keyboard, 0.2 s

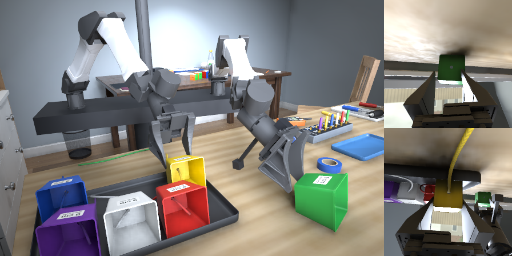R -45 301 591, 35 50 -79, 91 -1 41, 64. L 215 313 496, 55 51 -66, 71 13 70, 60. Camera 364, -1 34 94, 100 3 0

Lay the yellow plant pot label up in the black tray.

R> a2 f3 w2 z11
